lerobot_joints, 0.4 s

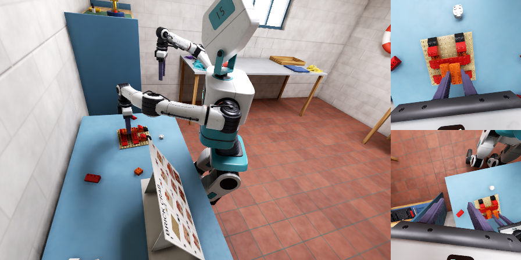R joints 113 63 -86 100 -74 112 -139, 418 -340 1076, 0 0 -100, 0 100 0, 74. L joints 90 -5 -105 48 -79 79 -103, 555 -24 840, 0 0 -100, -43 90 0, 30. Torso joints 331. Base. Camera 201 873 1533, -4 -81 -58, -99 -4 12
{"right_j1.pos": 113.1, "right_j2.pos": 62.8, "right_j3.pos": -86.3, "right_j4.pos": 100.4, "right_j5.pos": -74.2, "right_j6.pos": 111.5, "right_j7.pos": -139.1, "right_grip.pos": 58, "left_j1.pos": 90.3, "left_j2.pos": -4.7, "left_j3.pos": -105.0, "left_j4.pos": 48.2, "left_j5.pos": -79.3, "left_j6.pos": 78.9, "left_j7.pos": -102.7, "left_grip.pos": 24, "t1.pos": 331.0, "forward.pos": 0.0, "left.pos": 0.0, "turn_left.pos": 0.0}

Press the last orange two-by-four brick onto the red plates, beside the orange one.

{"right_j1.pos": 112.9, "right_j2.pos": 62.7, "right_j3.pos": -86.4, "right_j4.pos": 100.1, "right_j5.pos": -74.3, "right_j6.pos": 111.4, "right_j7.pos": -139.3, "right_grip.pos": 58, "left_j1.pos": 87.8, "left_j2.pos": -6.5, "left_j3.pos": -105.9, "left_j4.pos": 44.6, "left_j5.pos": -80.1, "left_j6.pos": 77.5, "left_j7.pos": -104.1, "left_grip.pos": 0, "t1.pos": 331.0, "forward.pos": -0.1, "left.pos": 0.0, "turn_left.pos": 0.0}
